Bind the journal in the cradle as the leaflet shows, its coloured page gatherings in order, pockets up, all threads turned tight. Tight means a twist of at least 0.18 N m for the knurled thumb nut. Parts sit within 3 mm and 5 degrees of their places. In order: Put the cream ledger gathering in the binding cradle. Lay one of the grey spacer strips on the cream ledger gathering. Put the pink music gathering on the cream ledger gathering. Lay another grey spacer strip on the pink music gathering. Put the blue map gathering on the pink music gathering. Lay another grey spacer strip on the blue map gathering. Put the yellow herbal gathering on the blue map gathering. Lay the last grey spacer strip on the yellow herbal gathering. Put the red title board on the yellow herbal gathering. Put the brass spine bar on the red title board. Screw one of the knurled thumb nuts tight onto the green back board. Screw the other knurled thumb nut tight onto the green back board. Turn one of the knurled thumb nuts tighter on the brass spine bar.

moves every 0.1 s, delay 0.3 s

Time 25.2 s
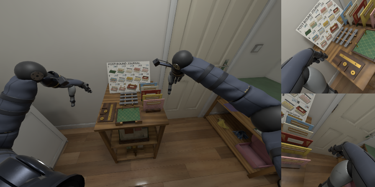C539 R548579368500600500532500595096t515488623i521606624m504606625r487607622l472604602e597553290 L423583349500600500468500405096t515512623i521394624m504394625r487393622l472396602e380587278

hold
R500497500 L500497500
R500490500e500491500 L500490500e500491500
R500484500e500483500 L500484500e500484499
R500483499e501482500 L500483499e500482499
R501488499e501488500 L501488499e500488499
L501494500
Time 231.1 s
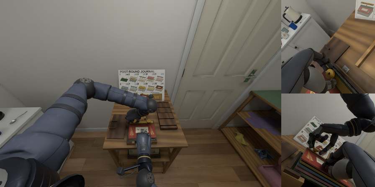C539 R502637323497569572499428569000t512549622i521550625m503552627r487546621l472549609e549635205 L492634346500600500596500473029t515475624i524431625m506431625r490460566l479461559e443559336

Re500500500 L501500501500502500500t500495500i500504500m500505500e502492501
L500501500500503500500m500505500e503489501
L500500500500506500500t500496500i500504500m500505500e501490501
L500499501500514500500t500501500i500504500m500506500
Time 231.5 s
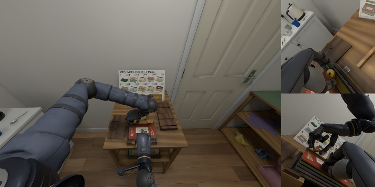C539 R502638323498569572498428569000t512549621i521550625m503553627r487546621l472549609e549635205 L492635346500600500597500475028t515475624i524432625m506432625r490460566l479461559e444559336

L500500501499524500500i500504500m500501499
L500500500499538500500i500504500
L500500500500550500500t500493498i499502499m500505498
L500500500500555499500t501482495i498507498m500510497r500500497l500499498
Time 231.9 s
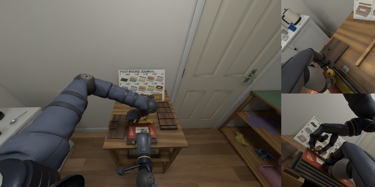C539 R502636323498569572499428569000t512549621i521550625m503553627r487547621l472549609e549636206 L492633346500600500593500464020t516472625i524436625m506437626r490460566l479461559e444554336

L500500500500556499500t502472491i498511496m500514495l501500497e460485490
L500500499500556500500t502472489i498513495m500514493r500500497l501500497e450494485
L500500499500556500500t501472490r500500497l501499498e445503479
L500500500500556499500t501473490m499515493r500500497l500500498
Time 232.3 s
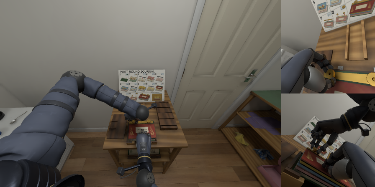C539 R502636323497569572499428569000t512549621i521550625m503553627r487546621l472549609e549636206 L492634346500600499548500412018t516471624i524438625m506439625r490460566l479461559e433549334

L500500500500555499500i498514495r500500497l500500498
L500500499500553500500r500500497l500500498e478480484
L500501499499550500500
L500500500499538499500r500499497l500499498
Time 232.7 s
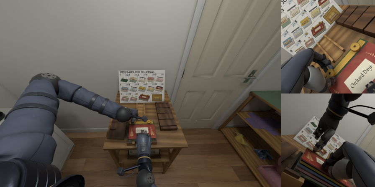C539 R503638323498569572498428569000t512549621i521550625m503553627r487546621l472549609e550635205 L492635346499600500465499406017t517470624i524438625m507439625r490460562l479460556e412549326

L500500500499523499500e510482502
L500500500499516500500e503497501
L500500500500514500500r499499499l500499499e502500501
L500500501500513500500e501503501
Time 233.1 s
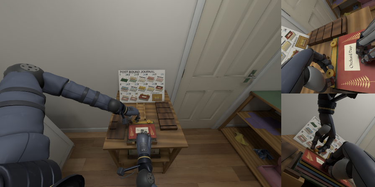C539 R502637323498569572498428569000t512549621i521550625m503553627r487546621l472549609e549635205 L492634346499600500412500452016t516469624i525438625m506439625r490460559l479460553e409536322

L500500501500513500500
L500500500500514500500t501478492i497510496m500513494r500499499l500499499
L500500500500515500500t500482494i497509497m500511495
L500500500500520500500r500498499e487535496
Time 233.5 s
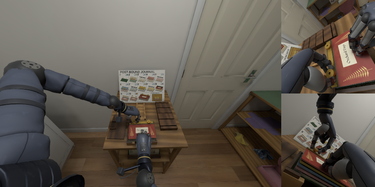C539 R503637323498569572498428569000t512549621i521550625m503553627r487546621l472549609e549635205 L492634346500600500404500473016t516470624i525438625m506439625r490459557l478459552e410536323

L500500500500529500500t500481494e492543499
L500500501500535500500m499511496r500499500
L499500501500541500500t500479493m499512495
L500500501500549500500t500477492i498511496m499513495
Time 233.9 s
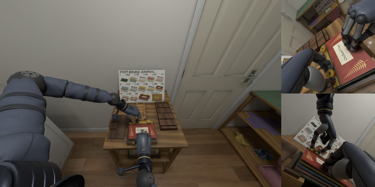C539 R502637323498569572498428569000t512549621i521550625m503553627r487546621l472549609e549635205 L492634346500600501400500498017t516470624i524438625m507439625r490457556l478458551e405547321

L500501501500555500500t500475490i498513495m499515493
L500500501500557500500t500473490i498514495e544507520
L500500501500557500500
L501500501500557500500e549499516
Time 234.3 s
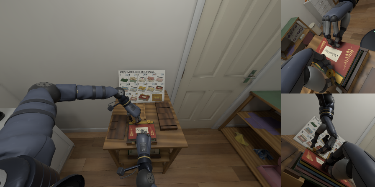C539 R502637323498569572498428569000t512549621i521550625m503553627r487546621l472549609e549635205 L492635346500600500417500556017t516470624i523438625m506439626r490457556l478458551e411558326

L501500501501557501500e548492513
L501500501501557501500e543490509
L500500501501556501500
L500500501501556501500e527490503
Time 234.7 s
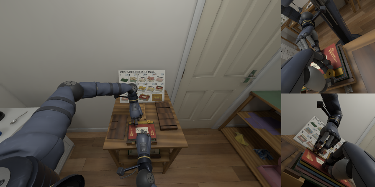C539 R502637323498569572498428569000t512549621i521550625m503553627r487546621l472549609e549635205 L492635346501600499489501599016t516470624i524438625m505440625r490457556l478458551e431561333

L501500501501544501500
L501500501501522501500
hold
L500500501
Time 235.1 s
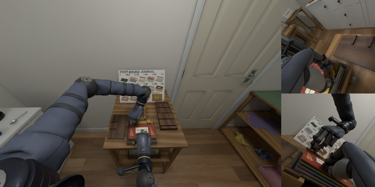C539 R502637323498569572498428569000t512549621i521549625m503553627r487546621l472549609e549635205 L492634346501600499567500574016t516470624i524438625m505440625r490457556l478458551e445557336

hold
L500500501501499500500t499486496i499507498m501507497
L500500501501498500500t501500500i500501500m500501500
L500500501500494500500t500501500i500498500m500499500
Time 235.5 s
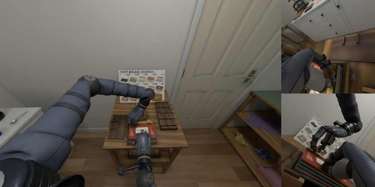C539 R503637323498569572498428569000t512549621i521549625m503553627r487546621l472549609e549635205 L492634346500600499580501560016t516470624i524438625m505439625r490457556l478458551e448556336

L500500501500488500500t500502500i500497500m499498500
L500500500500476500500t500503500i500496500m500497500e491501499
L500498500500459500500t500504500i500495500m500494500r500501502l500501501
L499498501500447500500t499504500i500497500m501495500r500502505l501502505e473505497
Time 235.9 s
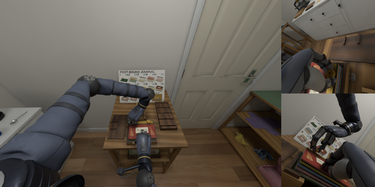C539 R502637323498569572498428569000t512549621i521550625m503553627r487546621l472549609e549635205 L492634346500600500577500563019t517471625i524437625m505438626r490457556l478458551e447556336

L499500501500443500500t499502500r500501504l500501503
L499500501500442500500t499500500m501499499r500503504l501502505e458503491
L499500500500442499500r500502504l500500503
L500499500500443499500e452497484
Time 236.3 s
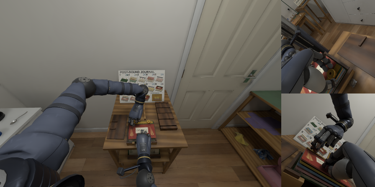C539 R502637323497569572498428569000t512549621i521550625m503553627r487546621l472549609e549635205 L492634346500600500531500595029t516475625i524432625m505432626r490458558l478459552e440558335

L500500500500443500500l500500502
L500500500500444500500r500500502e456492479
L500500499501447499500
L500499499501453499500l501500501
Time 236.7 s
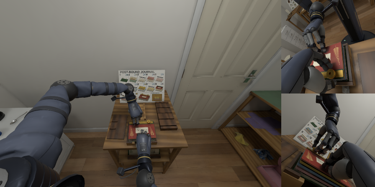C539 R502637323498569572498428569000t512549621i521550625m503553627r487546621l472549609e549635205 L492634346500600500447500585029t515475625i524431625m506431625r490460563l478460557e421558330

L501499500500464499500r500499501e484485489
L501500500500472500500l500501501
L500501500500475500500l500501501
L500501499500476500500e495490496
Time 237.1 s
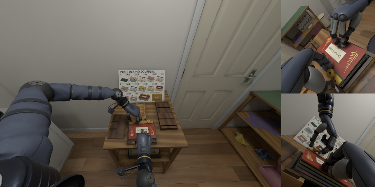C539 R503637323498569572498428569000t512549621i521550625m503553627r487546621l472549609e549635205 L492633346499600500402499521029t515475625i524431625m506431625r490460565l478460559e405554322

L500500499500476500500e493500495
L501500500500476500500
L501500501500475500500
L500500501500474500500
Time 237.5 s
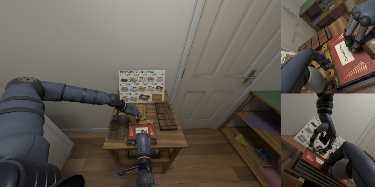C539 R502638323498569572498428569000t512549621i521550625m503553627r487546621l472549609e549635205 L492634346500600500402500481029t515475625i524431625m506431625r490460566l479461560e402549320

L500500501500473500500
L500500501500466500500
L501500501500458500500
L502500501501453500500e525516517
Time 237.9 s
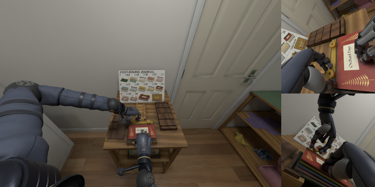C539 R502637323498569572498428569000t512549621i521550625m503553627r487546621l472549609e549635205 L492634346500600500415500447029t515475625i524431625m506431625r490460566l479461560e400553318

L502500501500447500500
L501501501500443500500e547517525
L501501501500443501500
L501501500500443501500e551519518
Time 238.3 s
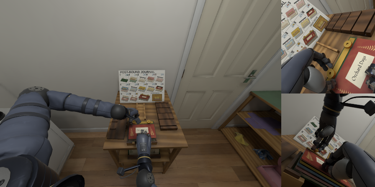C539 R503637323498569572498428569000t512549621i521550625m503553627r487546621l472549609e549635205 L492634346500600500460500408029t515475625i524431625m506431625r490460566l479461560e405560321

L501502499499442501500e550507516
L500502500498442501500e549487515
L500502501499443502500e546472513
L501501501499454502500e534474508
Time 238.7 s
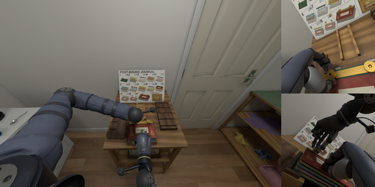C539 R502637323498569572498428569000t512549621i521550625m503553627r487546621l472549609e549635205 L492634346501600500544500410029t515475625i524431625m506431625r490460566l479461560e424568330

L501500500499476501500e516486503
Re501502501 L500500500500493500500
L499500500500499500500
hold
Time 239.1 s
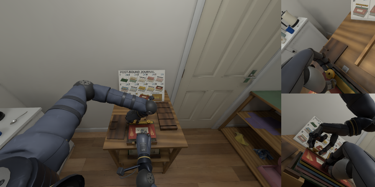C539 R502637323497569572498428569000t512549622i521550625m503553627r487546621l472549609e549635205 L492635346500600500595500470029t515475625i524431625m506431625r490460566l479461560e442561335

Lt500494500i500505500m500504500e500495500
Re501500500 L500501501500502500500e502492501
L500501500500503500500i500505500m500504500e503490501
L500500500499503500500t500500499i500505500m500504500e503491501
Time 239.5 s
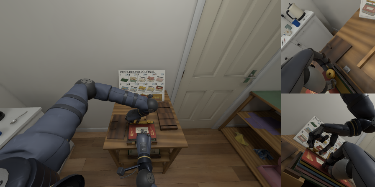C539 R503637323498569572498428569000t512549621i521549625m503553627r487546621l472549609e549635205 L492634346500600500597500476029t515475625i524431625m506431625r490460566l479461560e444560336

L499499501499508500500i500505500m501504500e499491500
L500500500500517500500i499500500m501505500
L500500500500530500500t501489498i499504499m500503499r500500499l500500499
L500500500500544499500t502478494i498509497m499506497r500500497l501500497
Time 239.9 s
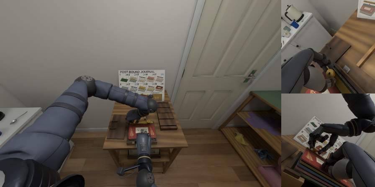C539 R502637323498569572498428569000t512549621i521550625m503553627r487546621l472549609e549635206 L492634346500600500596500472021t515472625i524437626m506436625r490460566l479461560e445556336

L500500500500552499500t502477493i498512496m499508496
L500500501500555500500r500500497l501499497
L500501500500556500500t501477492i498513495m500509495r500500497l501500497
L500500500500556500500t502474490i498514495m500510495e446500482
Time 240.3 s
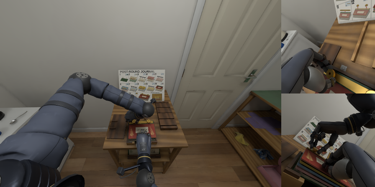C539 R502636323497569572499428569000t512549621i521550625m503553627r487546621l472549609e549636206 L492634346500600499575500433018t516471624i524438626m506438625r490460565l479461559e439552335

L499500500500556500500t502473490m500511495r500500497l500500498
L499500500500556499500r500500497l500500498e454491476
L499500500500555499500l500500498
L500501499500552499500e484476487
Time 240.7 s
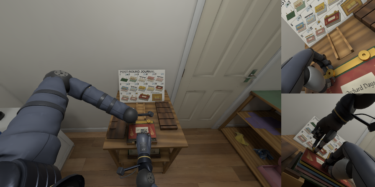C539 R502637323497569572499428569000t512549622i521549625m503553627r487546621l472549609e549635206 L492634346499600499499499400017t515470624i524438625m506438625r490460561l479461555e421549330

L500501499499546499500i497515494r499499498l500499499
L500500500499532500500e510473501
L500500501499520500500e506490501
L499500501499515500500m500513494r500499499l500499499e503498501
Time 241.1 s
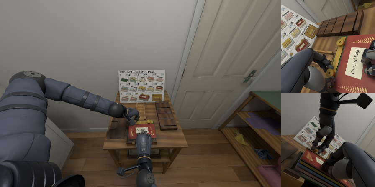C539 R503637323498569572498428569000t512549621i521549625m503553627r487546621l472549609e550635205 L492635346499600501426500433016t515469624i524438626m506437625r491460558l479461553e407543322

L499500500500513500500e502501501
L500500501501513500500e498505500
L500500501500514500500t505475490m499513494r500498499l500499499
L500500500500514500500
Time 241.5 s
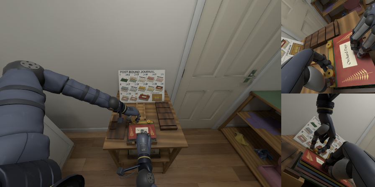C539 R502637323498569572498428569000t512549621i521549625m503553627r487546621l472549609e549635205 L492635346500600500406500466017t514469624i524438625m506437625r490459557l478460552e410536322

L500500500500516500500e486529496
L500500500500524500500e487539496
Re500501501 L500500500500532500500e496541500
L500500500500537500500
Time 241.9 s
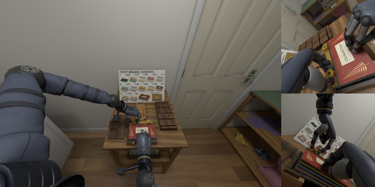C539 R502637323498569572498428569000t512549621i521549625m503553627r487546621l472549609e549635205 L492635346500600500401500485016t515469624i524438625m506437625r490457556l478458551e407541322

L500500500500544500500
L500500500500552500500
L500500500500556500500e543508522
L500500499500557500500
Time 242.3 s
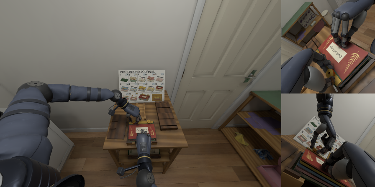C539 R503637323498569572498428569000t512549622i521549625m503553627r487546621l472549609e549635205 L492635346500600500404499529016t516469624i524437625m505438624r490457556l478458551e406556322

L500500499500557500500e548501518
L500500499500557501500
L500500499500557501500t502474490m500510495e545492511
L500500499500557501500
